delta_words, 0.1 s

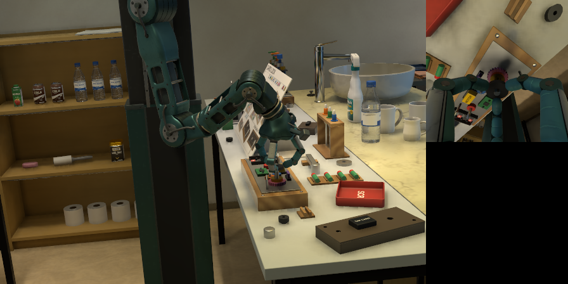R 139 467 1415, -5 99 10, -98 -3 -17, 33, tips 0 -24 136, 22 12 135, -22 13 136. Base. Camera 1373, -2 26 97, 100 7 0

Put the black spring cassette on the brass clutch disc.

R down 5 close 15t500504498i498495498m503494497 B500500500
